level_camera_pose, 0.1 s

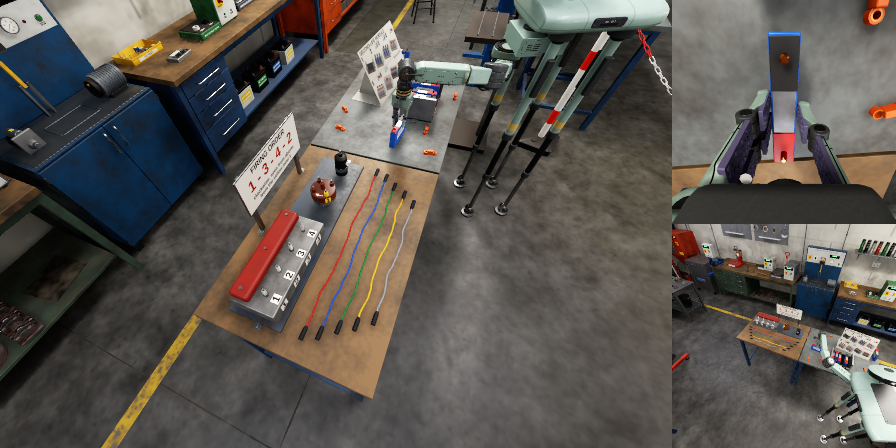R 246 848 1170, 0 100 0, 87 0 -49, 27. Base. Camera 947, -6 82 57, 100 7 0
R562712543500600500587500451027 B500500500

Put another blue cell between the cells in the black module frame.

R562708543500600500587500451017
